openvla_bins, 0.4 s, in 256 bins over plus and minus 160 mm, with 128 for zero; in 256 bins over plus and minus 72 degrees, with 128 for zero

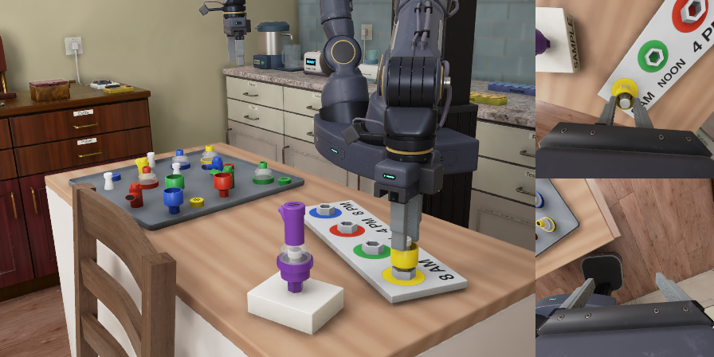R -93 -351 1732, 3 95 30, -25 -29 92, 110. L 199 85 848, 3 95 30, 63 -26 73, 30. Base. Camera 421, -3 -95 -30

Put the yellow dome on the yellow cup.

128 128 128 128 128 128 255 126 113 126 128 128 128 143 128 128 128
